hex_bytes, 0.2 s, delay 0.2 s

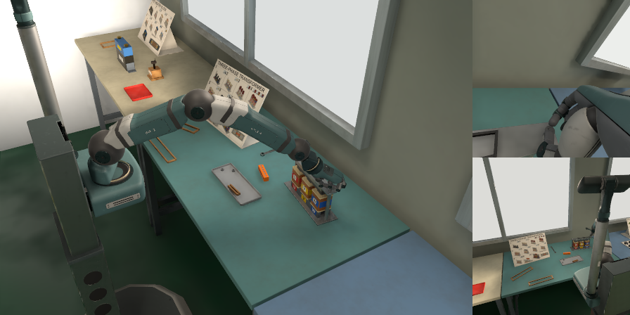R 332 993 1172, 10 96 24, 95 -2 -32, 3, tips 18 34 106, 18 59 108, 6 44 68. Base. Camera 1994, 0 59 81, 100 1 0

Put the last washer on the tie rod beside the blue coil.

7EE800841800800800FFF800800800800800800800800800800800800
